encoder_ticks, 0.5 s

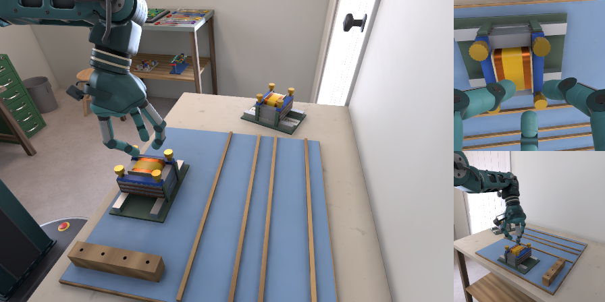R joints -13 38 48 -26 -104 -48, 563 74 133, 14 10 -98, 48 86 16, 31, tips 0 -25 153, 21 12 152, -20 12 153. Torso joints 837. Base. Camera 839 -286 455, -21 74 -64, 97 25 -3
1899,2480,2598,1754,862,1497,31,0,-25,153,21,12,152,-20,12,153,837,0,0,2048

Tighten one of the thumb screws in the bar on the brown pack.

1871,2355,2820,1666,1025,961,32,0,-24,153,21,12,153,-21,12,153,837,0,0,2048
